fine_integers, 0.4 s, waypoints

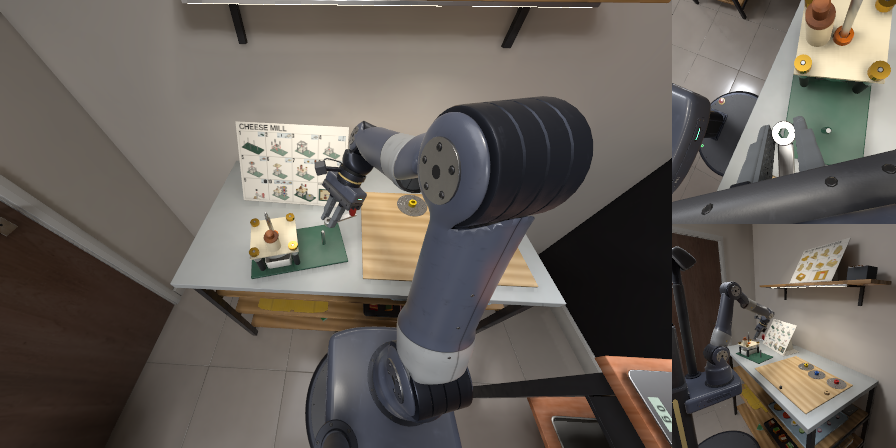R 403 186 208, -30 40 -87, 80 60 0, 23. Base. Camera 16 156 680, 62 2 -78, 3 -100 0
40268,18614,20839,-11840,-23759,-3104,2261,0,0,0

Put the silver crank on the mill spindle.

41580,31669,24007,-14073,-22639,-3803,31,2,8,4
